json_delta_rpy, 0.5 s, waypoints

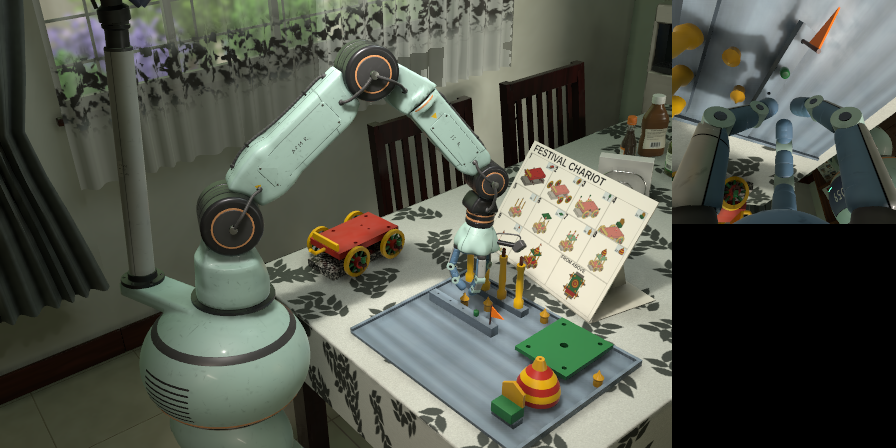R 344 -332 104, -13 5 -99, -95 27 14, 15, tips 0 -15 147, 14 8 147, -13 8 147. Base. Camera -853 -871 961, 71 53 -47, 57 -82 -6

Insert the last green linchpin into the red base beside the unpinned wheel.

{"arm": {"position": {"x": -3.9, "y": -18.8, "z": -19.4}, "rotation": {"roll": -0.7, "pitch": 0.6, "yaw": -3.2}, "grip": 0.10, "thumb": {"thumb_x": 0.0, "thumb_y": 0.5, "thumb_z": 0.2}, "index": {"index_x": 0.1, "index_y": 0.1, "index_z": 0.0}, "middle": {"middle_x": 0.4, "middle_y": 0.2, "middle_z": 0.0}}, "base": {"forward": -0.1, "left": 0.0, "turn_left": 0.0}}
